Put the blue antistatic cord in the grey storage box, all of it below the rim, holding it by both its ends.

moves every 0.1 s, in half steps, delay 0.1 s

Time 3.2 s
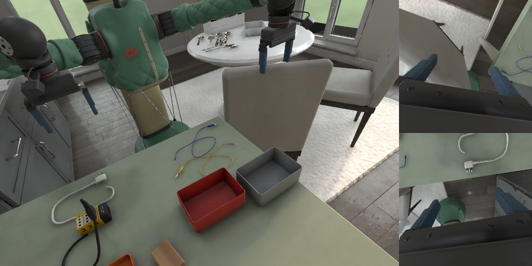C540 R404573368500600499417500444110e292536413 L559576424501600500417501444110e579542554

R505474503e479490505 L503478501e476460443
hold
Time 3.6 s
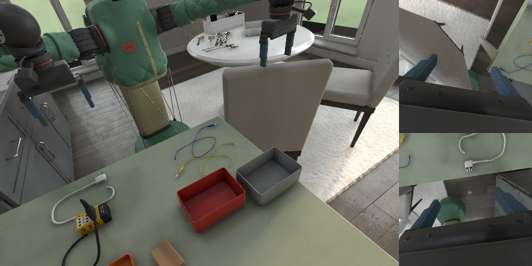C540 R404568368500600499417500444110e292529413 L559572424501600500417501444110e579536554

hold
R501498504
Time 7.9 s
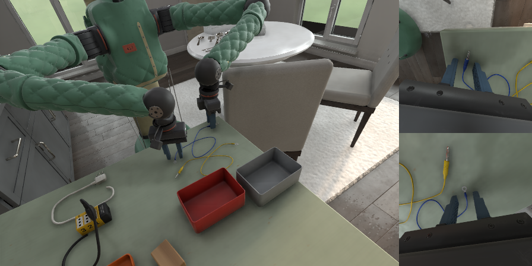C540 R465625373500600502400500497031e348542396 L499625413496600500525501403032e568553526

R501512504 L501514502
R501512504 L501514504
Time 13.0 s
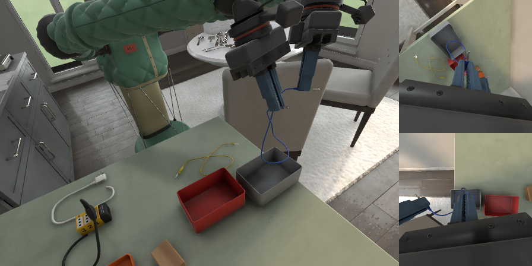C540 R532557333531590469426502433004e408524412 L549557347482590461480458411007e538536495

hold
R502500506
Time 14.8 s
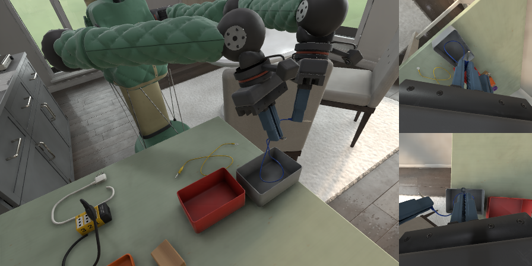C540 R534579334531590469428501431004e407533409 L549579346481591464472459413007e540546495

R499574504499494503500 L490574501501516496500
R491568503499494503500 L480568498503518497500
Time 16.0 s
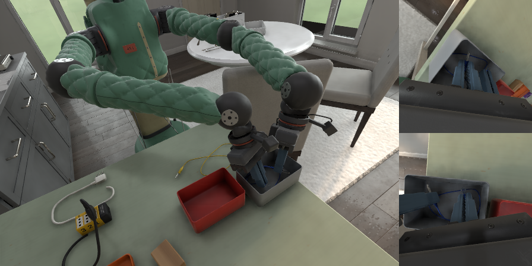C540 R529619333530590469433497426004e402552404 L542618343478593472451464420007e532565488

R501514504 L484518508e405514443
R501504504 Le404510441
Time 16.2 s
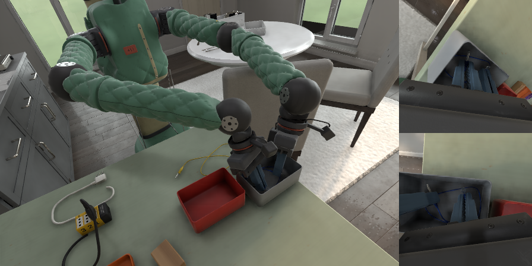C540 R529622333530590469433497426004e402553404 L541620343478593472451464420007e532566488

L482504508498504501500
hold
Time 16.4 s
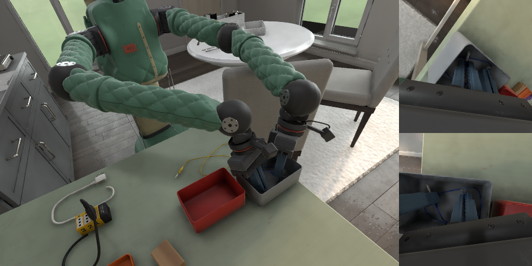C540 R529622333530590469433497426004e402553404 L542621343478593472452464420007e532567488

hold
R501500504
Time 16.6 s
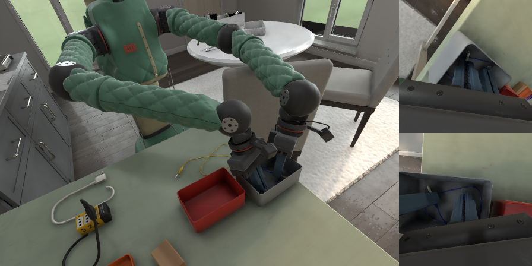C540 R529622333530590469433497426004e402553404 L541621343478593471451464421007e532567488

hold
L484498508
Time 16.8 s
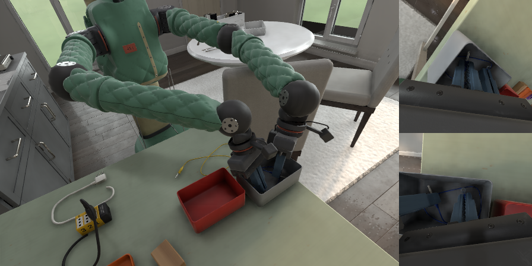C540 R529622333530590469433497426004e402553404 L541621343478593471451464421007e532567488

L481498506
L479498505
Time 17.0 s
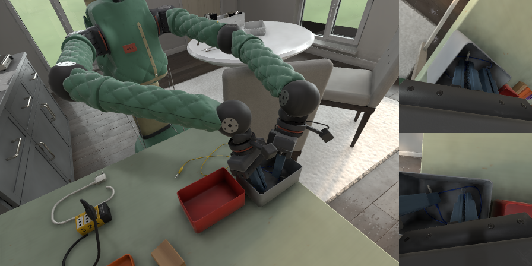C540 R529622333530590469433497426004e402553404 L541621343478593471451464421007e532567488

L479498505
L481498506
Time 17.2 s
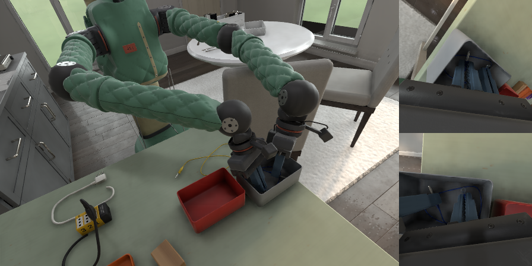C540 R529622333530590469433497426004e402553404 L540621343478593471451464421007e532567488

hold
hold
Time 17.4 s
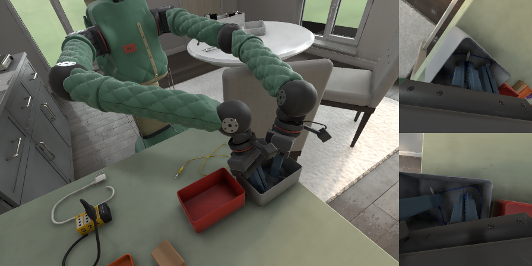C540 R529622333530590469433497426004e402553404 L539620343478593471451464421007e532567488

R501498504501500502513 L489500506500502500512
hold
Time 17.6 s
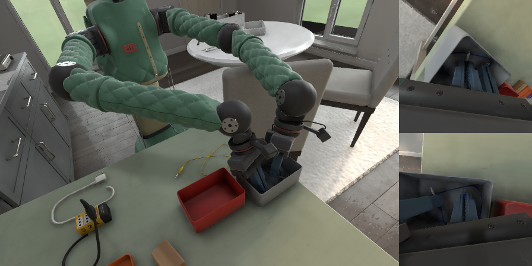C540 R529622333530590469433497426004e402553404 L539620343478593471451464421007e533567488

hold
hold
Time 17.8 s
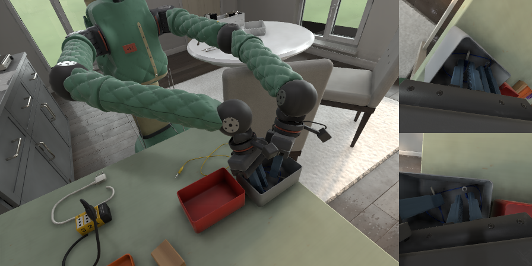C540 R529622333529591470433497426017e402553404 L539620343478593472451464421019e532567488

hold
R499494504 L487494506
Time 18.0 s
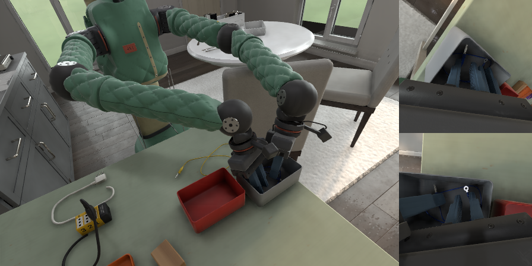C540 R529622333529591470433497426017e402553404 L539620343478593472451464421019e532567488

R496486508 L491486510
R492466513 L494464515
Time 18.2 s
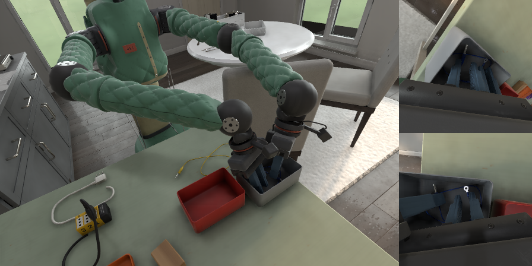C540 R529621333529591470433497426017e402552404 L540620343478593472451464420019e532566488

R487442519498500501503 L498442520497502499503
R481424519 L504424524
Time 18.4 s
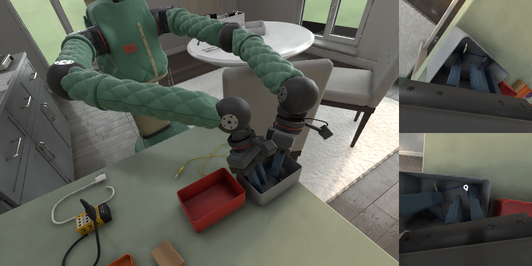C540 R528619334529591470433497426017e401550404 L540617343478593472451464420019e534565489

R476416517500498500518 L510416528500502500516
R468416500 L523416537e458452468
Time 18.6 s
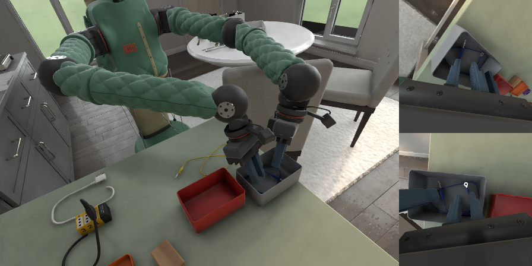C540 R526609336529590469433496426017e395544403 L541607346478593471450464421032e539560493

R458418481502500499530 L539420546501500502512
R456426470 L546428550
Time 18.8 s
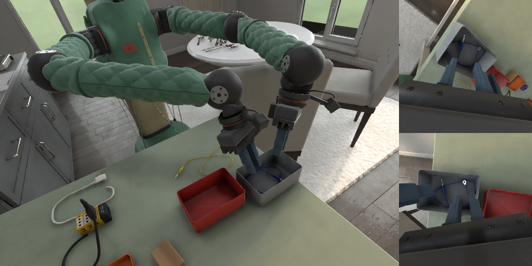C540 R523602336530590469434496425017e393541402 L542600349478593472450464421035e541557495

R458436470500500500517 L541438547500500500503
R470450479 L529452537
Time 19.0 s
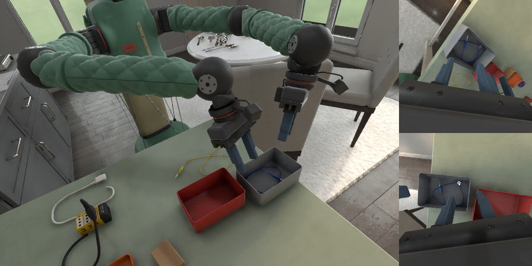C540 R517592332530590469434497425050e388536401 L548591355478593471450464421050e548552502

R481470487 L519470525
R491484492 L509486514
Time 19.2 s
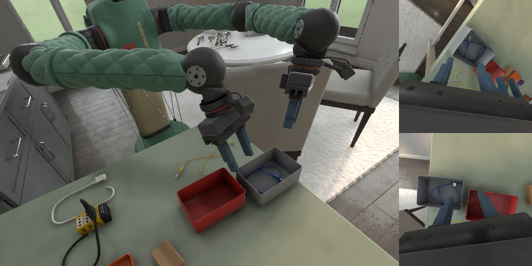C540 R515589330530590469434497425050e387536401 L550587357478593471450464421050e550551504

R497494499
L501502504
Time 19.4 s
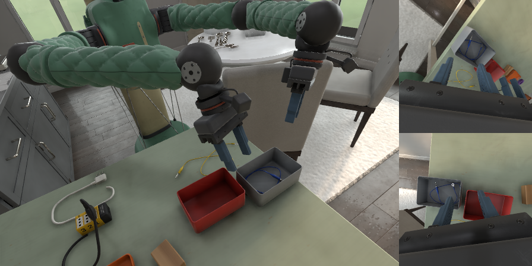C540 R513587328530590470434497425050e386535401 L551585359478593471450464421050e551550505

hold
hold
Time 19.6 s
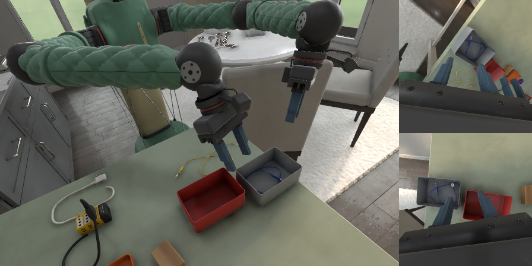C540 R513587328530590470434497425050e386535401 L551585359478593472450464421050e551550505

hold
L501502504
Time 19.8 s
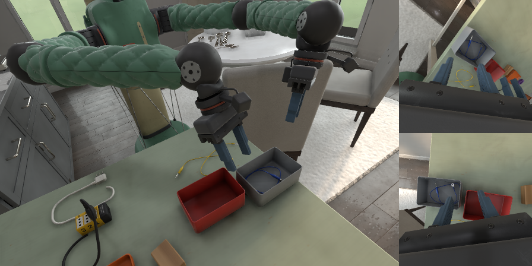C540 R513587328530590469434497425050e386535401 L551585359478593472450464421050e551550505

L506502504
L508504504
L508504504
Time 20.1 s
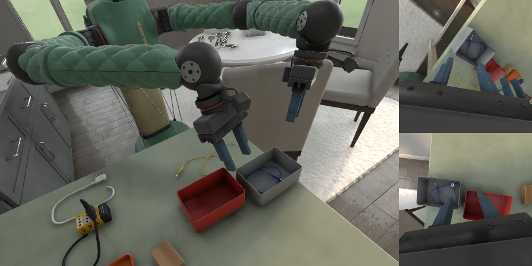C540 R513587328530590469434497425050e386535401 L552585359478593472450464421050e551550505

L504504505
hold
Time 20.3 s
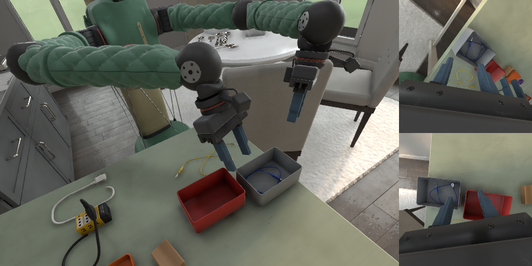C540 R513587328530590469434497425050e386535401 L553585359478593472450464421050e551550505

hold
hold
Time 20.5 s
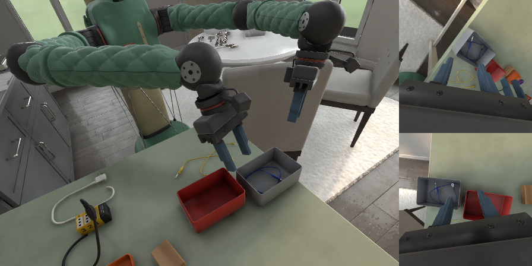C540 R513587328530590469434497425050e386535401 L553585359478593472450464421050e551551505

hold
hold
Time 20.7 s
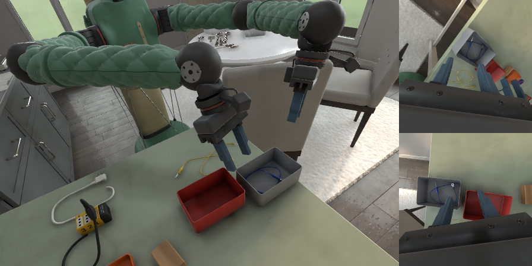C540 R513587328530590469434497425050e386535401 L553585359478593472450464421050e551551505

hold
hold
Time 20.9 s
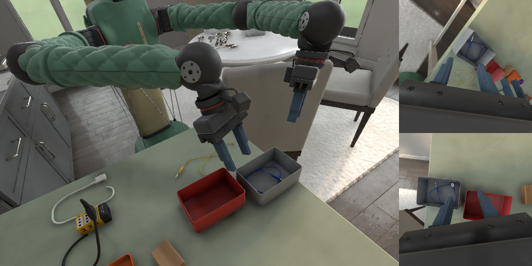C540 R513587328530590469434497425050e386535401 L553585359478593472450464421050e551551505

hold
hold
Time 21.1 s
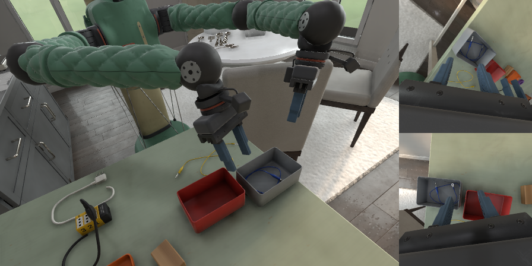C540 R513587328530590469434497425050e386535401 L553585359478593472450464421050e551551505

hold
hold
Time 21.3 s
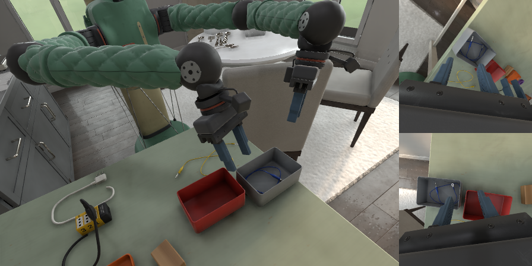C540 R513587328530590469434497425050e386535401 L553585359478593472450464421050e551551505

done
